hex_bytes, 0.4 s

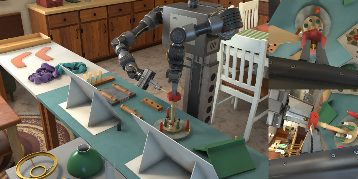R 125 692 1352, 67 16 -72, -51 81 -29, 2. L 198 677 1274, 0 100 -1, -33 0 -95, 15. Base. Camera 912, 0 46 89, 100 1 0

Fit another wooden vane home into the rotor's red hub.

800800800800800800CF2800800800800800800FFF800800800
